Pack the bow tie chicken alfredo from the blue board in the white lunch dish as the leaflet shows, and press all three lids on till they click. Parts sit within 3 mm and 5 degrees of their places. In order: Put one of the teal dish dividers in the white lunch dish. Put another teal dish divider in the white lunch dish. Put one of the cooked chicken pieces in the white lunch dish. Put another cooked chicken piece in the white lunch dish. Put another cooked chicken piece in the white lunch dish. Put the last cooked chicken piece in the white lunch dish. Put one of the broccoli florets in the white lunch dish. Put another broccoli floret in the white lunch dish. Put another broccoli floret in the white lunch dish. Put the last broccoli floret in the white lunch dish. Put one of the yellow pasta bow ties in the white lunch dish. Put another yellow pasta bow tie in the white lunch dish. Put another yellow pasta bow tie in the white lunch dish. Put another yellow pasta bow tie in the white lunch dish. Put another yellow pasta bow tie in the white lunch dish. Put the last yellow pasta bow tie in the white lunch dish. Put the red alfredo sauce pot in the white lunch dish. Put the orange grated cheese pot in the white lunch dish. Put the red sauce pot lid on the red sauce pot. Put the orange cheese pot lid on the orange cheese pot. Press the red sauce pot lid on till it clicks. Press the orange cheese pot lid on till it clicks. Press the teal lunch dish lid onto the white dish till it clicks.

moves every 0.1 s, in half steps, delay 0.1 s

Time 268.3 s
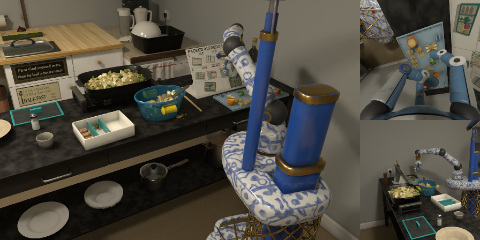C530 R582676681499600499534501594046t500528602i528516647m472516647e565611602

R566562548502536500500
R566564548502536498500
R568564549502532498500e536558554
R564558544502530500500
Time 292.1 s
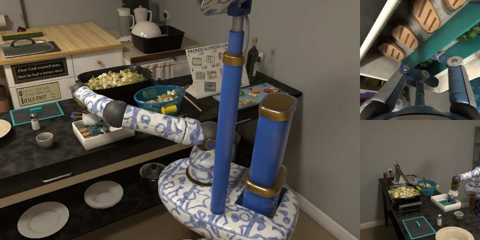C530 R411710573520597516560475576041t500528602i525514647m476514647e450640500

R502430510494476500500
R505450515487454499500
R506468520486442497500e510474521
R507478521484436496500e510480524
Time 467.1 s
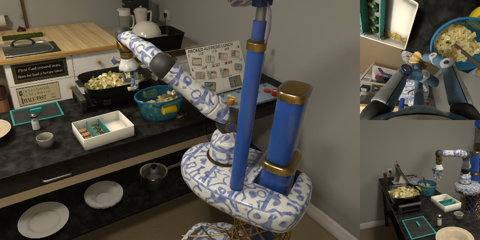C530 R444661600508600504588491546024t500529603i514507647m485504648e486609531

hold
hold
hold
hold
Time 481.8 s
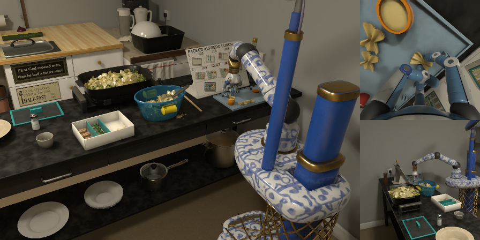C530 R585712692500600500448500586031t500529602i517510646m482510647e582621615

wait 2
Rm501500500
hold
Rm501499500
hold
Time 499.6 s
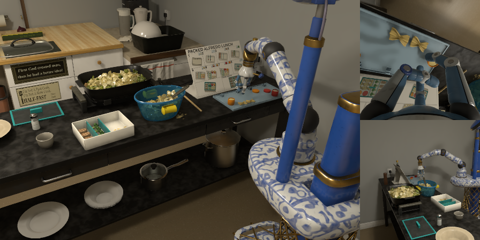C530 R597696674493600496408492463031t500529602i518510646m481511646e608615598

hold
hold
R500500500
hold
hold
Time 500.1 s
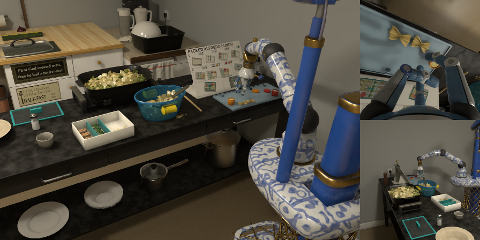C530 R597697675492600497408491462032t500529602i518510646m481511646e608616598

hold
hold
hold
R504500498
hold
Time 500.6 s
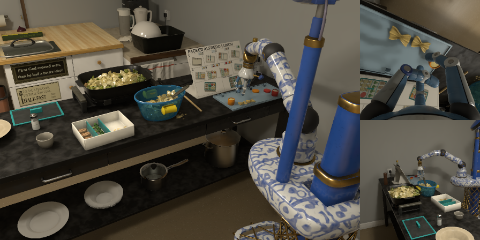C530 R598697675492600497408491462032t500529602i518510646m481511646e609615598

hold
hold
R511524493
R519548486500502500500e496500500
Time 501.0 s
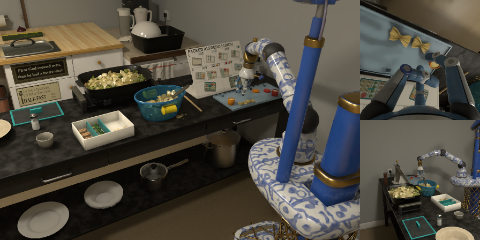C530 R599701674492600497408491462031t500529602i518510646m481511646e609615598

R517556487
R509550491
R504538496
R502522500
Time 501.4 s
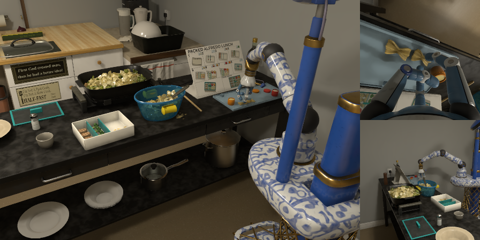C530 R601710672492600497408491463032t500529602i518510646m481511646e608617599

R500514500
R500512500
hold
hold
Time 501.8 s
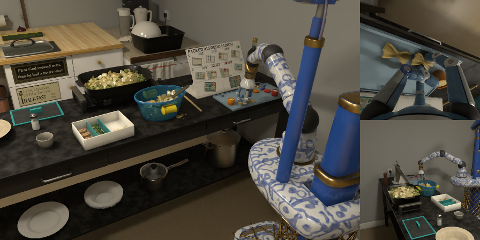C530 R601712672492600497408491463031t500529602i518510646m482511646e608618599

hold
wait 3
R500500498
Rm500499500
hold
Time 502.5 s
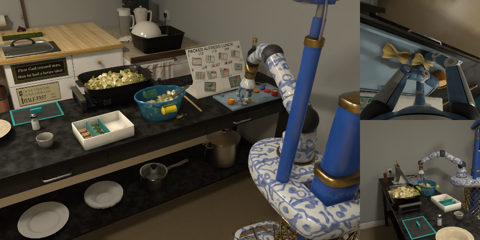C530 R601712672492600497408491463031t500529602i518510646m481510646e608617599

hold
Ri497498500m503499501
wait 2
Ri497498500m503499500
Rm503499500
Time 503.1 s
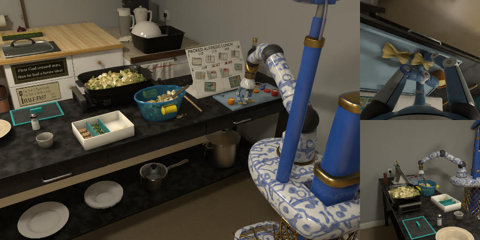C530 R601712672492600497408491463028t500529602i515509646m483510647e608617599

Rm503498500
hold
Ri498500500m503498500
R502502500i497500500
Ri496500500
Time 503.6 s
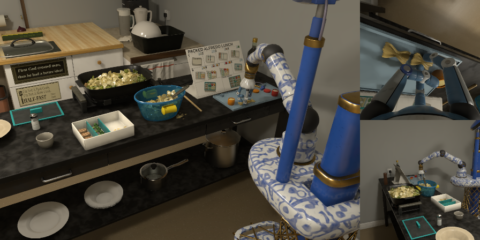C530 R601712672492600497408491463026t500529602i514508647m485509648e608617599

hold
Ri496500499
R500496500i496500498
R500468500i497500498
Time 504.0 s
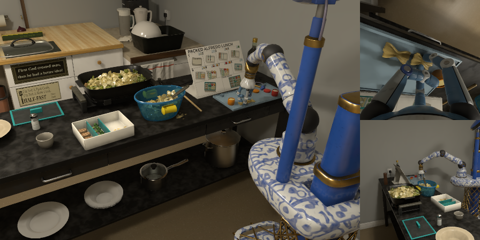C530 R601711672492600497408491463025t500529602i513508647m484508648e608617599

R496432498500506500500i498501499
R491410491500526500500i499501499
R487406489500550500500i499501499
R481408486498564498500i499500499m502499499
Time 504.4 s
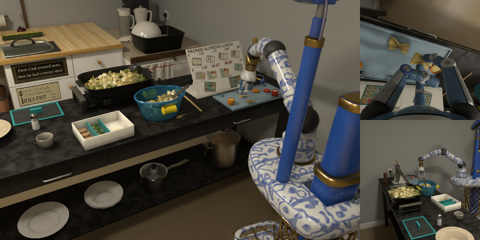C530 R600695671491600499402491481025t500529602i514508647m485508648e608610593

R479414482498570500500e477466462
R477420482500572500500i499499500
R477420482500572500500
R479416482498570498500
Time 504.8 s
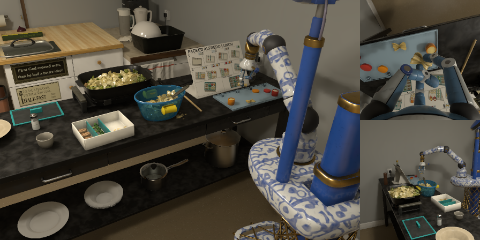C530 R595677667492600503406491532025t500529602i514508647m485508648e604602585

R479418482498566498500
R481432486500548500500
R487452491500532500500
R494474496498516500500
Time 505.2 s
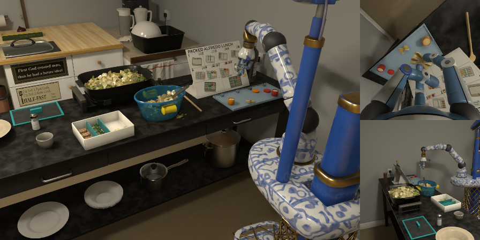C530 R591662664493600506424491564025t500529602i514508647m485507648e602598579

hold
hold
hold
hold
B501501502
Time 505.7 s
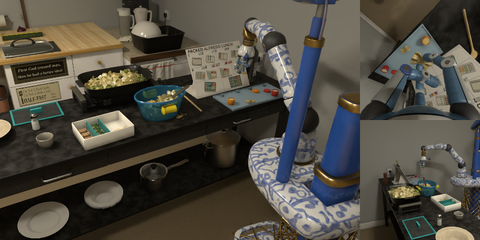C530 R591661664494600505425492566025t500529602i514508647m485507648e602599580

B506506511
B513513523
B519520534
B524526545
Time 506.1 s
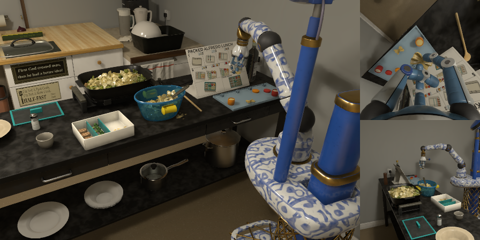C530 R576661664493600505421492561025t500529602i514508647m485507648e592599580

B529532556
B534538565
B538542571
B539544574
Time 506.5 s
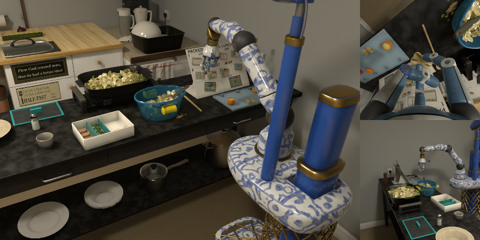C530 R531662658493600503411492546025t500529602i514508647m485507648e561599579

B540546577
B540546578
B540546576
B538542571
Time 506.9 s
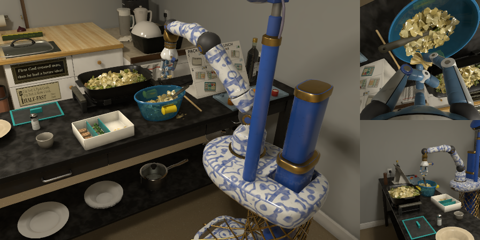C530 R471661637492600501403492522025t500529602i514508647m485507648e525599569

B536539567
B531534559
B526529549
B521523538
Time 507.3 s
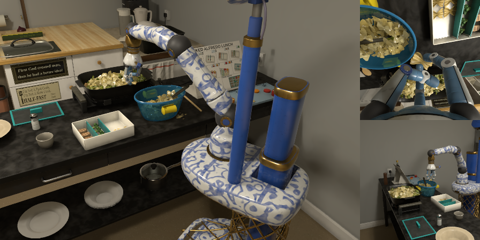C530 R439662617492600500401492507025t500529602i514508647m485507648e499599556

B515516527
B508508515
hold
hold
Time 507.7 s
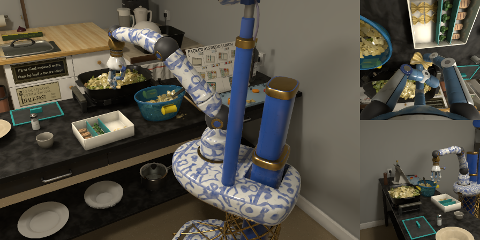C530 R429661609492600500400492502025t500529602i514508647m485507648e491599552

hold
hold
R499516496503524500500
R497532492504548499500
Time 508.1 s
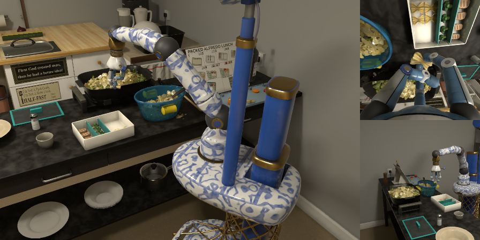C530 R429663609492600501401492508025t500529602i514508647m485507648e491599551

R494538489506564497500
R496536490506570497500
R496534490506574497500
R496532490507574496500
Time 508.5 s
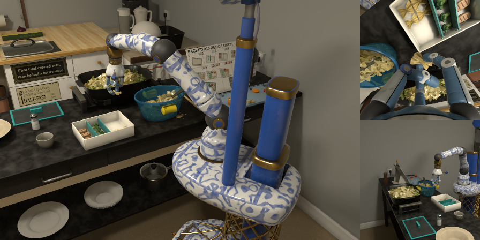C530 R428671607496600507417493555025t500529602i514508647m485507648e488600545

R496532493506574494500e467528473
R496530493506572494500
R496530493504574496500
R496528493503574494500
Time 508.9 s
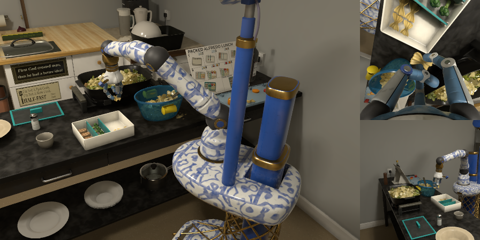C530 R427677606505599511457492590025t500529602i514508647m485507648e481606541

R496530493501574493500
R496530493501574493500
R496530493500572494500
R497530494500572494500
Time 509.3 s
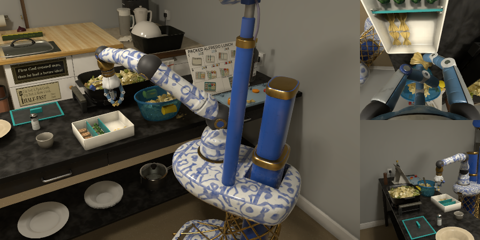C530 R427684604514599506509493599025t500529602i514508647m485507648e475615542

R496532496500574494500
R496534496497574494500e479546521
R496536493496572496500
R497538492496570496500
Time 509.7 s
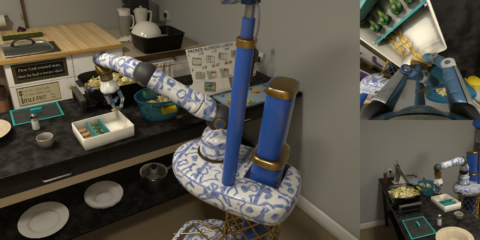C530 R426691602519598495558493581025t500529602i514508647m485507648e470624546

R497532494497556497500
R497524494499540499500
R499514496500520500500
hold
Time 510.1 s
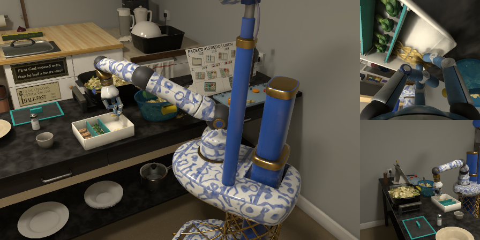C530 R425697601518598488580493559025t500529602i514508647m485507648e469628549

hold
hold
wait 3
R499500499
hold
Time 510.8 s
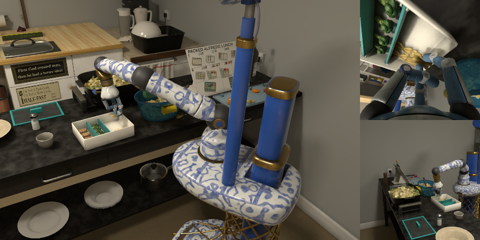C530 R425697601518598488580493559025t500529602i514508647m485507648e469627548

hold
hold
R501524501
R503550500
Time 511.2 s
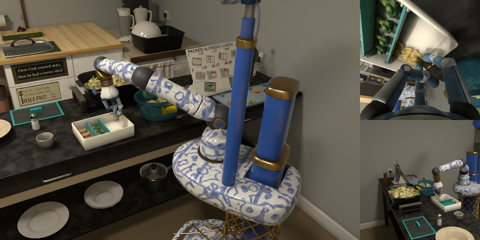C530 R425697601517598488580493559025t500529602i514508647m485507648e469628548

R503558500501502499500
R503550500
R501536499
R503524500
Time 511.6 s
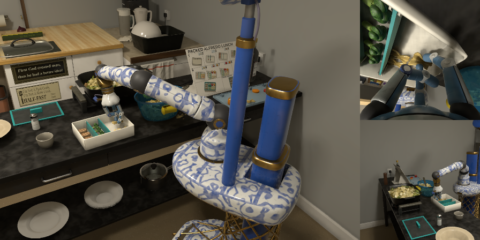C530 R426709601518598488581492559025t500529602i514508647m485507648e467632548

R507514499
R511508497
R508502497
hold
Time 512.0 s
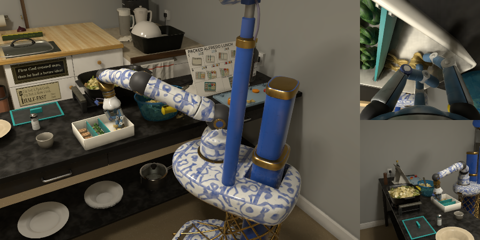C530 R427711600518598488581492558025t500529602i514508647m485507648e467632547

hold
Ri503502500m497502500
hold
hold
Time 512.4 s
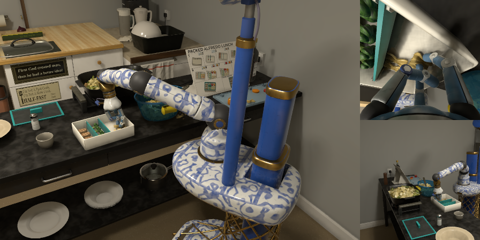C530 R427711600518598489581492559028t500529602i516509647m483509648e467631547

Ri503502500m497502500
Ri503502500
Rm498502499
hold
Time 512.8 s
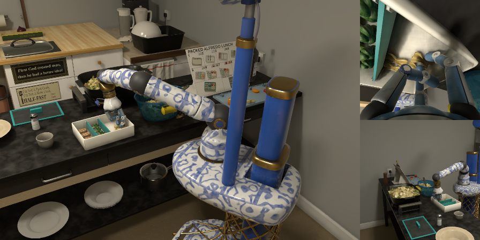C530 R427711600518598489581492559032t500529602i519511647m481510647e467631547

hold
hold
R500470500
R503440500501500501500e508474491
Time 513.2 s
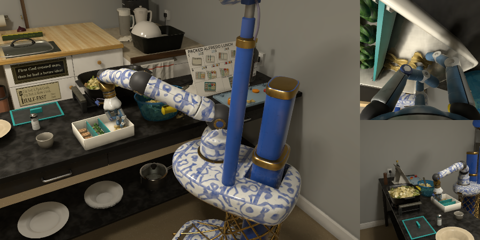C530 R427709600518598489581492559034t500529602i520511647m480511647e467630547

R514424494506500508500e518446465
R531426486510500518500e531420440
R551438477514500523500
R562460474516500521500
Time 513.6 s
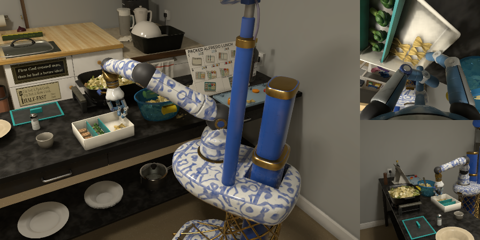C530 R433694598506600495581498558034t500529602i520511647m480511647e474615535

R549492479510500513500
R528516489504500504500
R508518497
hold
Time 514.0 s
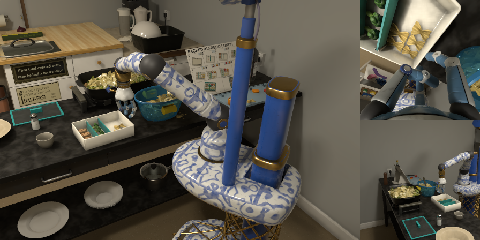C530 R440695596500600500581500558034t500529602i520511647m480511647e479608529

hold
hold
hold
R490498504497478500500
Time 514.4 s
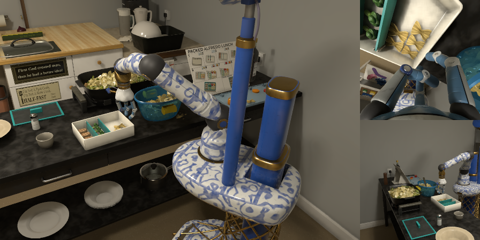C530 R440695595500600500581500558034t500529602i520511647m480511647e479608528

R480496509494454500500
R476496513493438499500
R476496513493432499500
R476496510493430499500
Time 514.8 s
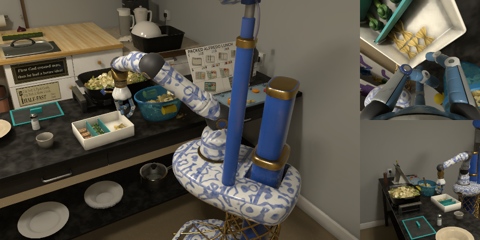C530 R435694597503600496552502586034t500529602i520511647m480511647e478609536

R476496510492430497500e490516533
R477496509493430496500e489520528
R479496510494428494500e490520527
R480496509496430496500
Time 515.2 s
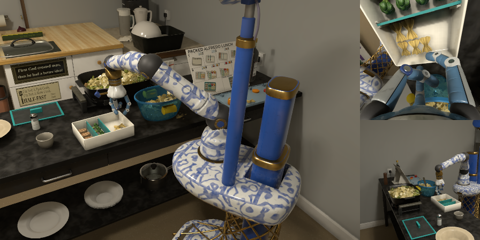C530 R431694599509599495502505600034t500529602i520511647m480511647e476613542

R482496507497430494500
R482498507499430493500
R480498506499428493500
R482496507499430493500
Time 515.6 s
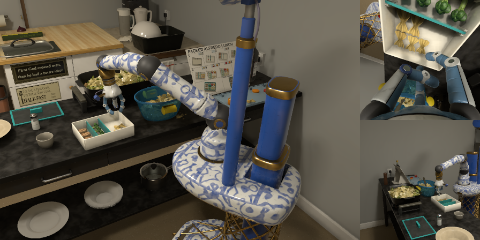C530 R426693601516599501446508584034t500529602i520511647m480511647e475616546

R483496506499430493500
R483498506501428493500
R483498506503430494500e494504489
R482496504504430493500
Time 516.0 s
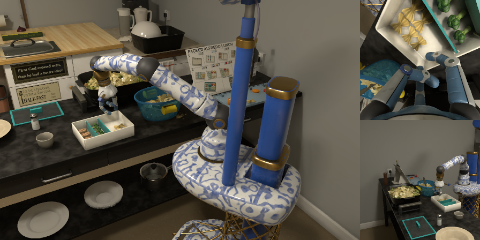C530 R423692602519598509415511552034t500529602i520511647m480511647e474617546

R483496506506428494500
R483496506504428496500
R484496504504430496500
R483498506507430496500
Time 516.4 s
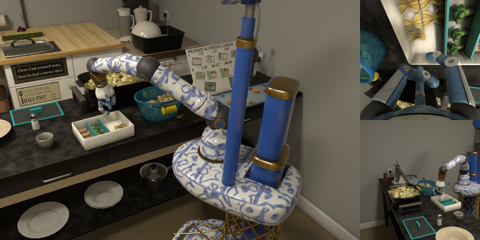C530 R419692604514597522401514503034t500529602i520511647m480511647e475615543

R483496506508430497500
R483496506508428500500
R483496506507428501500
R483496506507428501500e524470496
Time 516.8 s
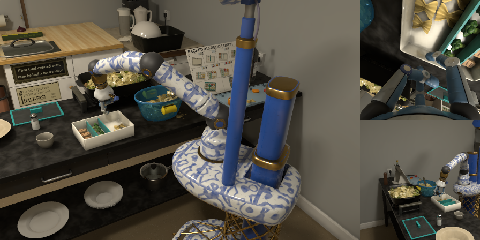C530 R415691605501595532413516454034t500529602i520511647m480511647e479609542

R483496509507428501500e525472503
R482496510507430501500e528470517
R482496510507430504500e531472528
R479496510506430506500
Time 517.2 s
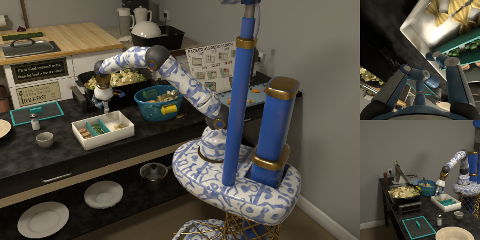C530 R411690607483593533447519418034t500529602i520511647m480511647e485603545

R479496510506432506500
R482496510503446506500
R487496507501462504500
R492498503500480503500
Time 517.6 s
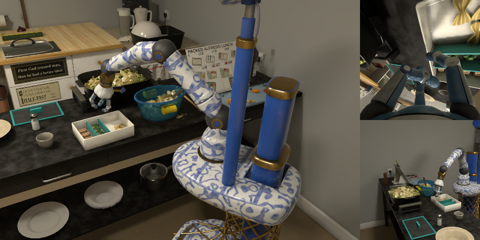C530 R406690609468591526482521404034t500529602i520511647m480511647e490601553

hold
hold
hold
hold
Ri511507500m488507500
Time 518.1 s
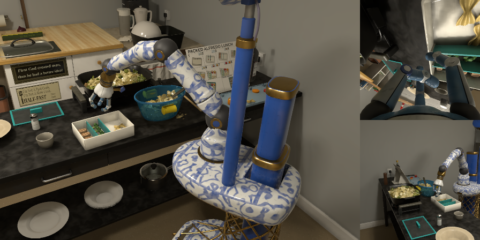C530 R406690609467591525485521403034t500529602i520511647m480511647e490601554

Ri519511504m481511504
Ri519511503m481511503
Ri519511502m481511501
Ri519511499m481511499
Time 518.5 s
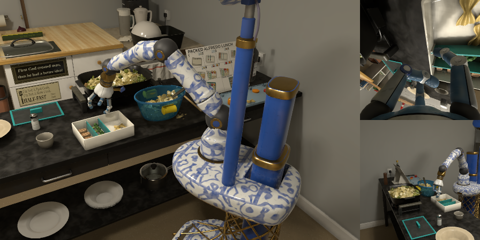C530 R406690609467591525485521403065t500529602i540523650m460523650e490601554

Ri519511498m481511498
Ri515509498m481511496
Ri511506499m481511495
Ri508505499m481511493
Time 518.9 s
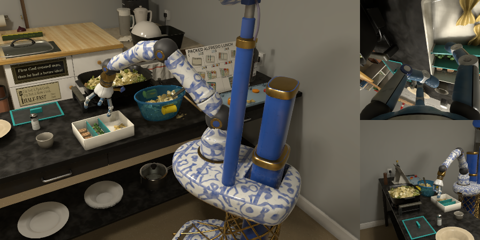C530 R406690609467591525485521403101t500529602i561535649m434538646e490601554

Ri507504499m483510493
Ri507504499m487508493
Rt500499499i506504499m490506495
Ri505503499m492505496
